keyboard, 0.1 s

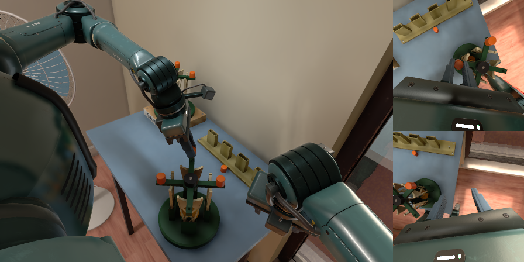R 168 406 246, 19 93 31, 86 0 -51, 60. L 4 424 437, 34 94 -1, -4 0 -100, 19. Base. Camera 1430, 3 64 77, 100 -4 0

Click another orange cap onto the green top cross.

L> f4 x10
